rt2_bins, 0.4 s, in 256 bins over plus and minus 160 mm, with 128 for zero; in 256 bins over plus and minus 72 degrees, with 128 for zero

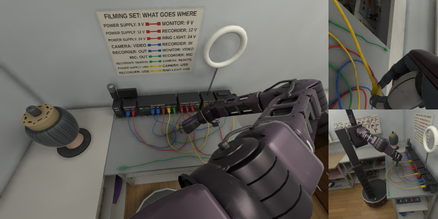R 335 -310 110, 61 20 -77, -28 96 3, 5, tips 13 27 104, 13 52 105, 6 38 52, -9 35 47, -18 35 43. Base. Head -35 52. Camera 111 -47 701, 50 -35 -79, -58 -82 0

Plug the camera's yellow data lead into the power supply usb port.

0 132 66 126 128 128 100 255 128 128 128 128 128 128 128 128 128 128 128 128 128 128 128 128 128 128 128 128
